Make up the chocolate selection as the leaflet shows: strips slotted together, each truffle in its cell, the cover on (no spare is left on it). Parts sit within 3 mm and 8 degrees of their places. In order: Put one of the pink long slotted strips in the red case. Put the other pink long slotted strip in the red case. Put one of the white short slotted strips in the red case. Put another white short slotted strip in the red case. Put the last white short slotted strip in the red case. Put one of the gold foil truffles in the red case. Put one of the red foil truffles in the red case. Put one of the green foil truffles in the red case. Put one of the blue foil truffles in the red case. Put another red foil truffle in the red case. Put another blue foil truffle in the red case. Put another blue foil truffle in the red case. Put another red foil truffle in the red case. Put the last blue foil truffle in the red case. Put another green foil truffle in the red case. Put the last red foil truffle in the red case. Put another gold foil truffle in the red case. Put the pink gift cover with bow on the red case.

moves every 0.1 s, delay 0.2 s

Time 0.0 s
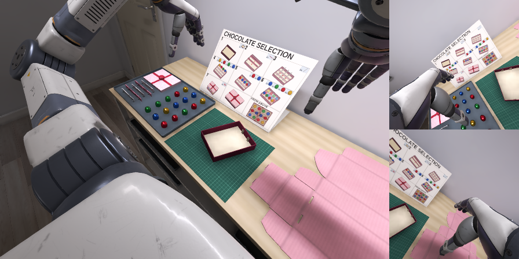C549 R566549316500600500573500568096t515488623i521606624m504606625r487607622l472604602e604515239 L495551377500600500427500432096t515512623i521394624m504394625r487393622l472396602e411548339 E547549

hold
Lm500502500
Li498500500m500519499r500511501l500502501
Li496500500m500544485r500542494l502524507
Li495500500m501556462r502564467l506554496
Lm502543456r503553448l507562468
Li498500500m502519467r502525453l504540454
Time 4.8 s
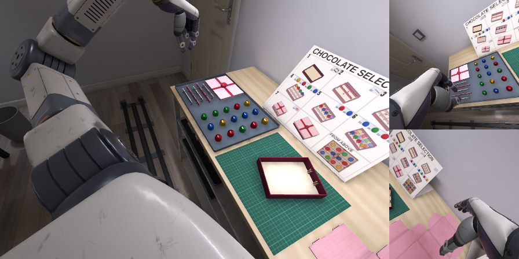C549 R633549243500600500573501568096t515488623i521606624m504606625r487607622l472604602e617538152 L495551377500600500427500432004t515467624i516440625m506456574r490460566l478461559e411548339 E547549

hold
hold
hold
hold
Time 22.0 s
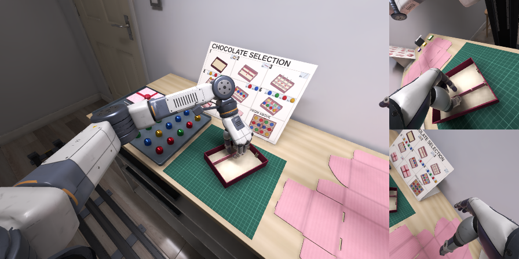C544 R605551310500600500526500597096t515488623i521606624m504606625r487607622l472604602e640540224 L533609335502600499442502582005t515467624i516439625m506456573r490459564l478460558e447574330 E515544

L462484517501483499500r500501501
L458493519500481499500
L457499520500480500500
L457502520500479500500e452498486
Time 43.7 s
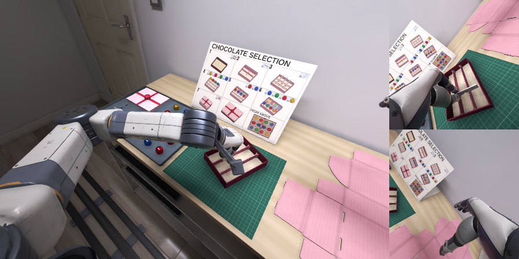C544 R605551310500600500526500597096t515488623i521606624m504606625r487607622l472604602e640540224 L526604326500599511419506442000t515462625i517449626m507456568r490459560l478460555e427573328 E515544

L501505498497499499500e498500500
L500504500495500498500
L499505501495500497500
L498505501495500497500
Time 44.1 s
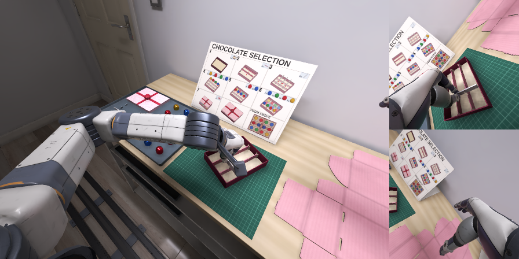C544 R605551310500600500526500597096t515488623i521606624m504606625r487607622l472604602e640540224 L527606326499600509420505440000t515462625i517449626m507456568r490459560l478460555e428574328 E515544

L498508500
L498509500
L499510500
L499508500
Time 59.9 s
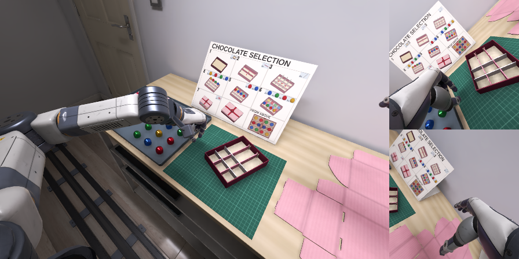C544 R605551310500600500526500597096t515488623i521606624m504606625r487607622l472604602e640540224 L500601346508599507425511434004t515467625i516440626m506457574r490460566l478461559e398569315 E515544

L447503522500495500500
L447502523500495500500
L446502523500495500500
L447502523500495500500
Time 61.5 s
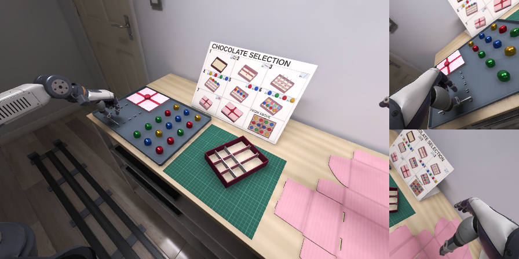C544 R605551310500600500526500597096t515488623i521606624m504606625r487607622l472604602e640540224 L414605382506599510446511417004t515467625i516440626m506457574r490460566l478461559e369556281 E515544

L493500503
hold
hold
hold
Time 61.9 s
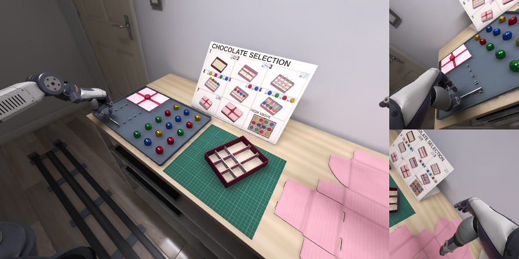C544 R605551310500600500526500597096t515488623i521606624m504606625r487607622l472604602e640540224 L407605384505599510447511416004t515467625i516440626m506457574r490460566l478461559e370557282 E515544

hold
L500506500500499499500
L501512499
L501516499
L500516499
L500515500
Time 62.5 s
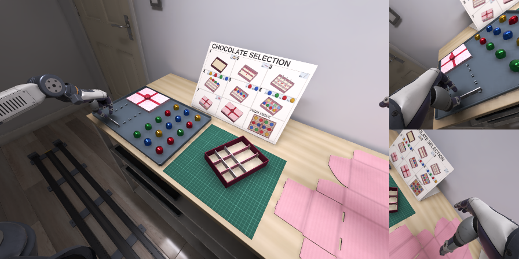C544 R605551310500600500526500597096t515488623i521606624m504606625r487607622l472604602e640540224 L407607384506599510448511415004t515467625i516440626m506457574r490460566l478461559e370557281 E515544

L500512500
L500507500
hold
L500500500
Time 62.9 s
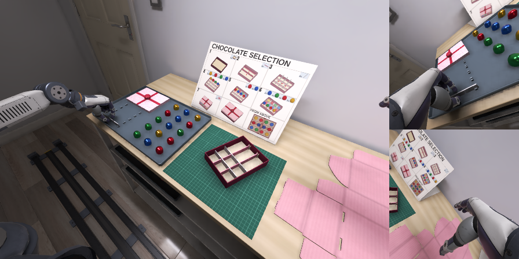C544 R605551310500600500526500597096t515488623i521606624m504606625r487607622l472604602e640540224 L408613384506599510448511415004t515467625i516440626m506457574r490460566l478461559e370558282 E515544

Lt500494500i500506500
hold
Lt500494500i501506500
Lt500494499i501506499
Lt500498499i500503499
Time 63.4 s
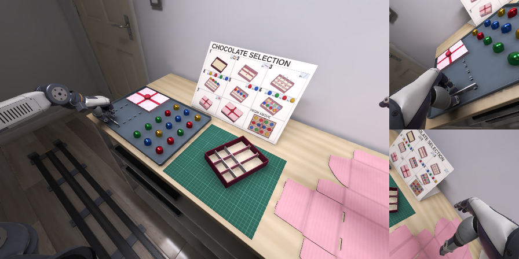C544 R605551310500600500526500597096t515488623i521606624m504606625r487607622l472604602e640540224 L408614384506599510448511415000t515463625i516443626m506457574r490460566l478461559e370558282 E515544

L500501500t501495498i501506498m501500499r500499499l501500499
L500503500m501500497r500500497l501500498
Ll501500497
L500500500m500500497r500500497
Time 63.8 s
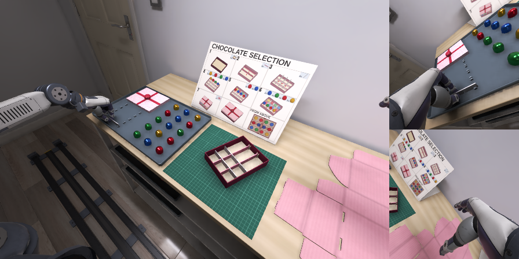C544 R605551310500600500526500597096t515488623i521606624m504606625r487607622l472604602e640540224 L408614384506599510448511415000t515461624i516447626m506457574r490460566l478461559e370558282 E515544

L500493500t500496499m500500497l500499498
L500484500
L501476500r499499499
L504474498
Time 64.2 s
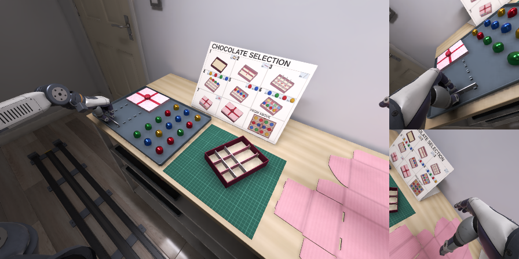C544 R605551310500600500526500597096t515488623i521606624m504606625r487607622l472604602e640540224 L408613384506599509448511415000t515460624i517447625m507457570r491460562l479461556e370558282 E515544

L518476494500502500500
L534478489500503500500
L548485483500504501500
L555492481501505501500e501499504
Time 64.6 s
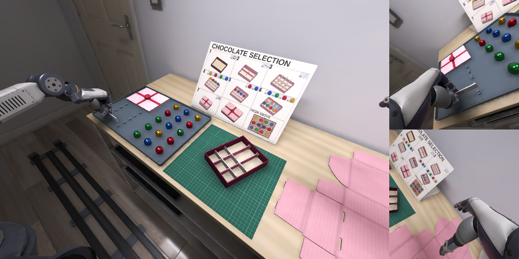C544 R605551310500600500526500597096t515488623i521606624m504606625r487607622l472604602e640540224 L410604383506599510448512415000t515461624i517447625m507457568r490459561l479460555e369556281 E515544

L558498480501505500500e503500508
L557501480501505500500e505502511
L556502480500505500500
L557501480500505500500
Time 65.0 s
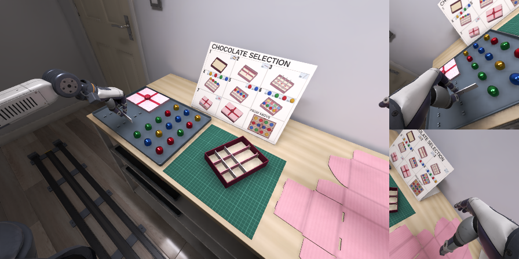C544 R605552310500600500526500597096t515488623i521606624m504606625r487607622l472604602e640540224 L431600376506599511443512419000t515461624i517447625m507457568r490459561l479460555e370556283 E515544

L556501481501505500500
L557501480501505501500
L557502480501505501500
L557501480501505500500
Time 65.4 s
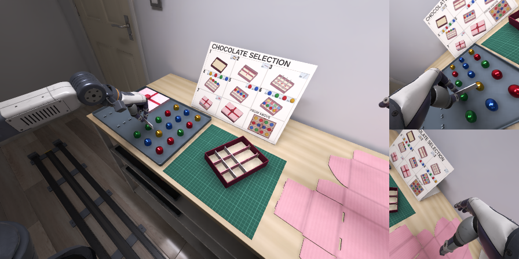C544 R605552310500600500526500597096t515488623i521606624m504606625r487607622l472604602e640540224 L453600368506599511437512423000t515461624i517447625m507457568r490459561l479460555e374559289 E515544

L557501480501505500500e527510532
L557501480500505501500
L557501480500505501500
L557501480501505500500
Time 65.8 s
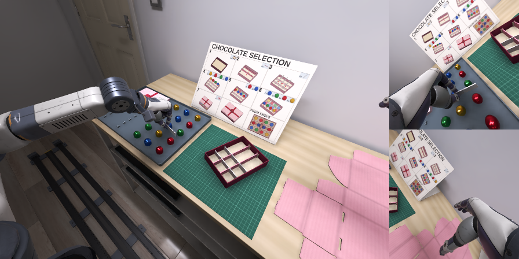C544 R605551310500600500526500597096t515488623i521606624m504606625r487607622l472604602e640540224 L476601360506599512432513428000t515461624i517447625m507457568r490459561l479460555e382565301 E515544

L557501480501505500500
L557501480501505501500
L557502480501505501500e550508529
L557501480501505501500
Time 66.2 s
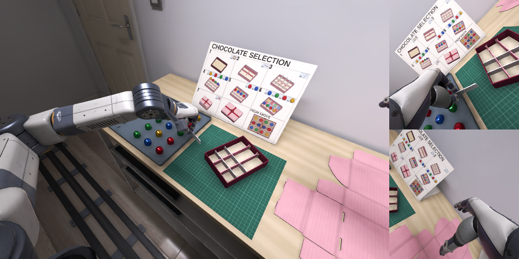C544 R605551310500600500526500597096t515488623i521606624m504606625r487607622l472604602e640540224 L499601352506599512427513433000t515461624i517447625m507457568r490459561l479460555e398570314 E515544

L556501480501505500500
L557501480501505500500
L554501481501504501500
L550501482501504501500e551500511
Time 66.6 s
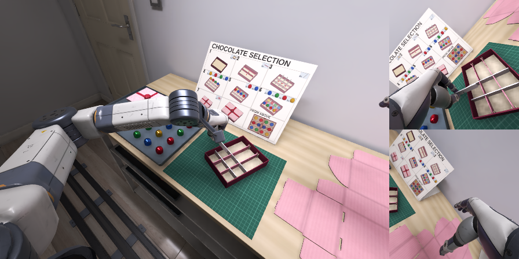C544 R605551310500600500526500597096t515488623i521606624m504606625r487607622l472604602e640540224 L525602343505599513422512439000t515461624i517447625m507457568r490459561l479460555e424574327 E515544

L539501486501504500500
L527501490
L513500495
Lt501495499i500504499m500499500
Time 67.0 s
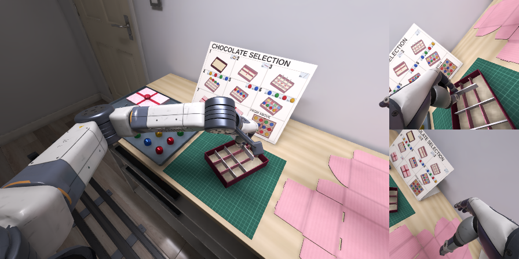C544 R605551310500600500526500597096t515488623i521606624m504606625r487607622l472604602e640540224 L542602337505599514419512443000t515461624i517447625m507457568r490459561l479460555e438574330 E515544

L500500500
hold
hold
hold
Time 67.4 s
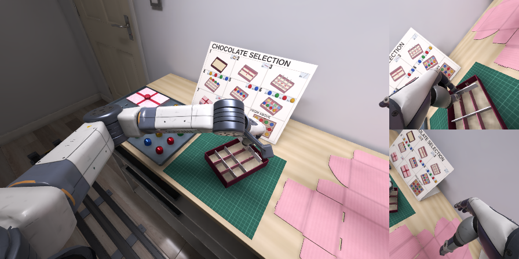C544 R605551310500600500526500597096t515488623i521606624m504606625r487607622l472604602e640540224 L545602336505599514418512443000t515460624i516447626m507456568r490459561l479460555e442574330 E515544

hold
L499505500
L499510500
L499510499
L500507499
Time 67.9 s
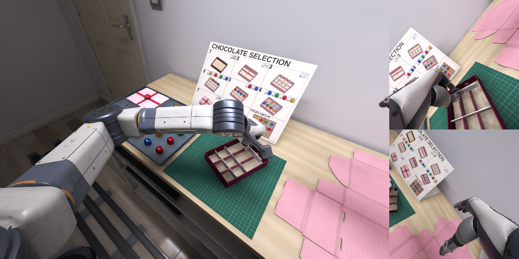C544 R605551310500600500526500597096t515488623i521606624m504606625r487607622l472604602e640540224 L545603336505599514418512444000t515460624i516447626m507456568r490459561l479460555e442574330 E515544

L501505499498500498500
L501505499496500497500
L499504501494500497500
L498505501494500497500
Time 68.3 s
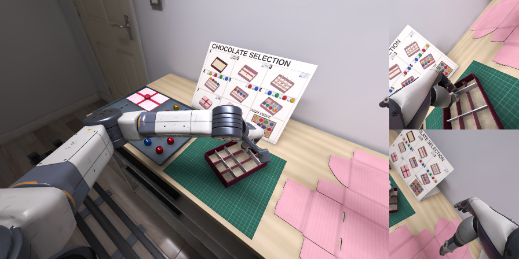C544 R605551310500600500526500597096t515488623i521606624m504606625r487607622l472604602e640540224 L545606336507599512419513443000t515460624i516447626m507456568r490459561l479460555e440577329 E515544

L498508501
L498510500
L499509499
L499508499
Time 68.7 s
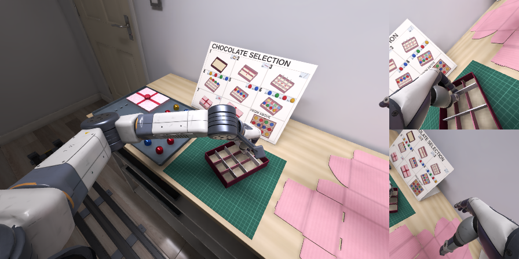C544 R605551310500600500526500597096t515488623i521606624m504606625r487607622l472604602e640540224 L545609336510599506419512443000t515460624i516447626m507456568r490459561l479460555e439579328 E515544

L501505500
L502502502
L503501502
L502501502
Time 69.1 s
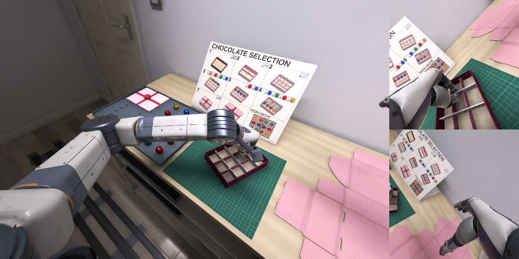C544 R605551310500600500526500597096t515488623i521606624m504606625r487607622l472604602e640540224 L545612336510599506419512443000t515460625i516447626m507456568r490459561l479460555e438581327 E515544

L501502501
L500503500
L499504499
L499505499
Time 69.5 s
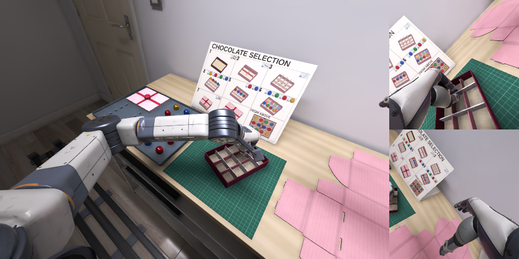C544 R605551310500600500526500597096t515488623i521606624m504606625r487607622l472604602e640540224 L545612336510599506419512443000t515460625i516447626m507456568r490459561l479460555e439581328 E515544

hold
hold
hold
hold
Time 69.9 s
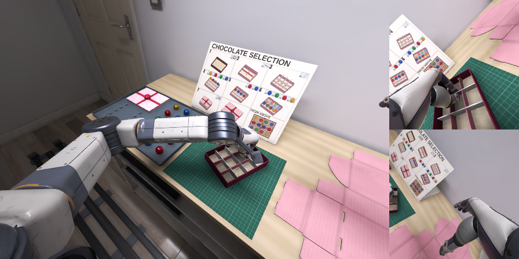C544 R605551310500600500526500597096t515488623i521606624m504606625r487607622l472604602e640540224 L545613336510599506419512443000t515460625i516447626m507456568r490459561l479460555e438582327 E515544

hold
Lt500498499i500502499
Lt499500500i500501500
Lt500502500i500498500
Lt500504500i499496500
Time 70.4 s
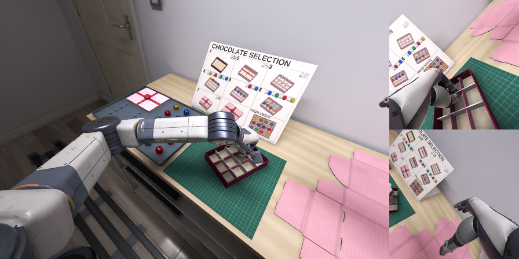C544 R605551310500600500526500597096t515488623i521606624m504606625r487607622l472604602e640540224 L545613336510599506419512443000t515461625i516447626m507456568r490459561l479460555e438582327 E515544

Lt500507500i499492499m500500501r500500501l500500501
Lt500505500m500500503r500500502l500501502
Li499496500m500501504l500501503
Li500499500r500500502
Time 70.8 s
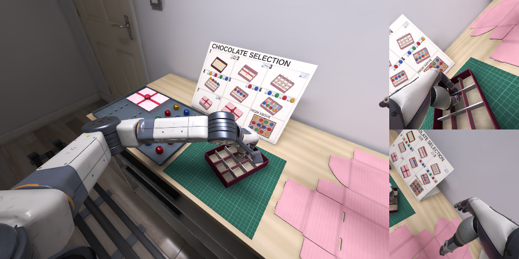C544 R605551310500600500526500597096t515488623i521606624m504606625r487607622l472604602e640540224 L545613336510599506419512443002t515466625i516442625m507456569r490459562l478460556e438582327 E515544

L500494500m500500502r500500502
L500484500m500500502r500500502l501500501
L496474505500501501500r500500502l501500501e498482506
L489469514500503502500e491477506
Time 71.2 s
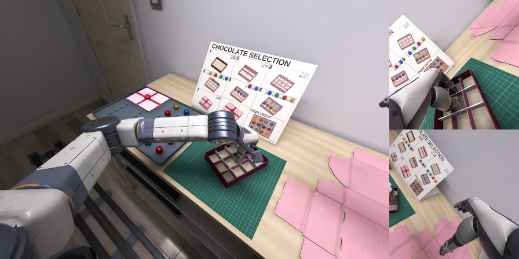C544 R605551310500600500526500597096t515488623i521606624m504606625r487607622l472604602e640540224 L545612336510599506419512443004t515467625i516439625m507457573r490459564l478461558e438582327 E515544

L480474527499506503500t500509500i499491500e481477504
L471485537499509504500
L466495543499511504500
L465500545499511504500
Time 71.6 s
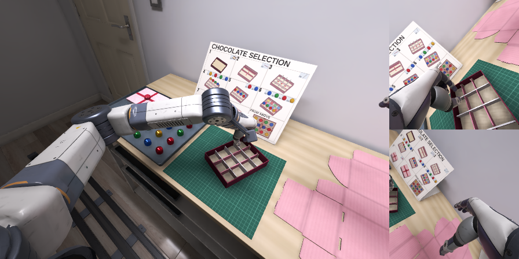C544 R605551310500600500526500597096t515488623i521606624m504606625r487607622l472604602e640540224 L539602343507600505416509447010t515471625i515436625m507457574r490459566l479461559e435574329 E515544

L465503546498511504500
L466504545498511504500i500499500
L465504545498512504500
L465505545498512504500
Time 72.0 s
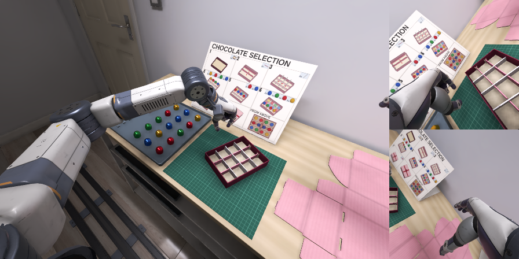C544 R605551310500600500526500597096t515488623i521606624m504606625r487607622l472604602e640540224 L525602361502600503408503461017t515476625i515431625m507457574r490459566l479461559e425570328 E515544

L466504544499511504500
L468504542499510504500
L473503535499509504500
L480503526499507503500
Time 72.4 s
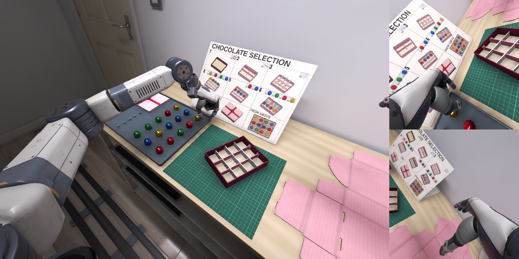C544 R605551310500600500526500597096t515488623i521606624m504606625r487607622l472604602e640540224 L511603378497600500403497475018t515476625i515430625m507457574r490459566l479461559e424569328 E515544

L488502515
hold
hold
hold
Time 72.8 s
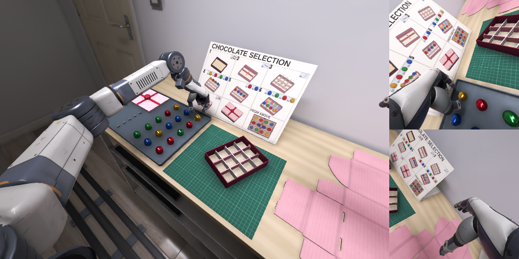C544 R605551310500600500526500597096t515488623i521606624m504606625r487607622l472604602e640540224 L504604388494600499402494483018t515476625i515430625m507457574r490459566l479461559e427568329 E515544

hold
hold
L500506500
L500512500
L500516499
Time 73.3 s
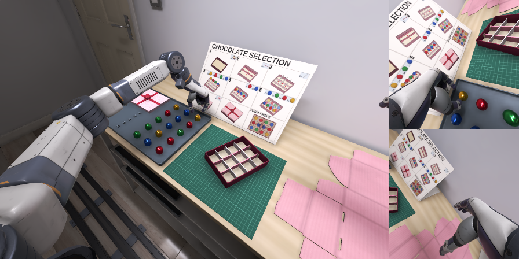C544 R605551310500600500526500597096t515488623i521606624m504606625r487607622l472604602e640540224 L504604388494600499402494483018t515476625i515430625m507457574r490459566l479461559e427568329 E515544

L500515499e499503500
L500513500
L500510500
L500507500
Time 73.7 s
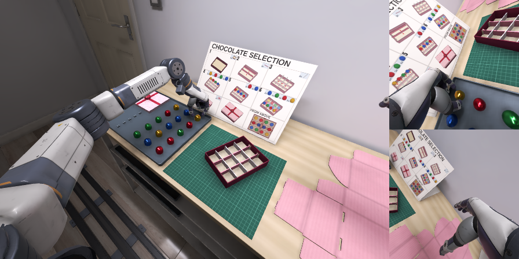C544 R605551310500600500526500597096t515488623i521606624m504606625r487607622l472604602e640540224 L504610387494600499402494483018t515476625i515430625m507457574r490459566l479461559e427570328 E515544

hold
hold
Lt500494500i500505500
hold
